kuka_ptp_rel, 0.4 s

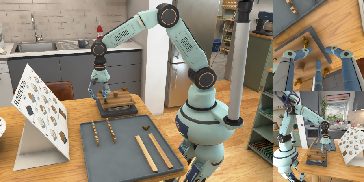R joints 9 23 92 2 58 50, 505 -77 1037, 0 1 -100, 51 -86 -1, 42, tips 0 -28 146, 26 15 147, -26 15 147. Torso joints 287. Base. Camera 654 996 1545, -28 -87 -40, -96 29 2

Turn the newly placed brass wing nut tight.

PTP_REL {A1 -0.50, A2 -1.59, A3 2.58, A4 -0.06, A5 -1.05, A6 0.50}
GRIP(43.3)
